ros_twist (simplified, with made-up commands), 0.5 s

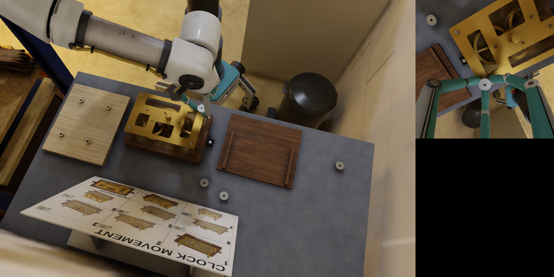R 308 -402 88, 0 0 -100, -81 58 0, 18, tips 0 -16 199, 15 7 199, -12 8 199. Base. Camera 573 -717 872, -23 30 -93, 79 61 0

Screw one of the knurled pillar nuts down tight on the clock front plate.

twist: {linear: {x: 0.000, y: -0.001, z: 0.000}, angular: {x: 0.00, y: 0.00, z: -2.01}}
gripper: {position: 0.003}
thumb: {thumb_x: 0.000, thumb_y: 0.000, thumb_z: 0.000}
index: {index_x: -0.002, index_y: 0.001, index_z: -0.002}
middle: {middle_x: 0.000, middle_y: 0.000, middle_z: 0.000}
cmd_vel: {linear: {x: 0.000, y: 0.000}, angular: {z: 0.000}}
